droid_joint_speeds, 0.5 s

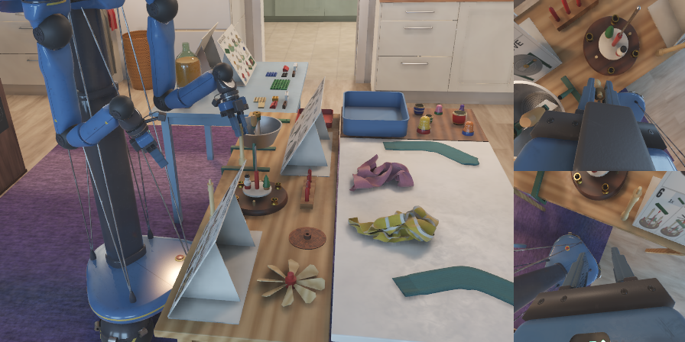R joints -9 -10 136 22 -109 135, 372 -87 220, 19 39 -90, 91 -43 0, 44. L joints 12 -12 136 9 -99 -19, 415 250 211, 42 -7 -90, -19 -98 -1, 20. Torso joints 702. Base. Camera 1670 -1002 999, -61 64 -47, 74 67 -4

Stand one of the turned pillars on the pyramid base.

[0.00, 0.00, 0.00, 0.00, 0.00, 0.00, 0.53, 0.00, 0.00, 0.00, 0.00, 0.00, 0.00, 0.89, 0.000, 0.052, 0.018, -0.037]
